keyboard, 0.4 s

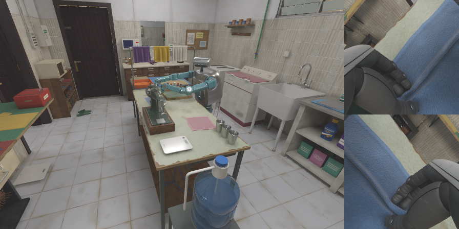R -255 759 1970, -2 100 -1, -82 -2 -57, 22, tips 15 25 125, 22 60 126, 4 62 126. L -182 760 1811, -2 100 -1, 97 2 24, 21, tips 15 -24 125, 21 -60 126, 5 -60 125. Base. Camera 1576, 0 46 89, 100 -1 0

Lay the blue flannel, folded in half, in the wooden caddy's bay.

R> x22 thumb 0 5 0 index -1 -6 -1 middle 1 -5 0 L> x18 thumb -1 -7 0 index 0 8 0 middle 0 7 0
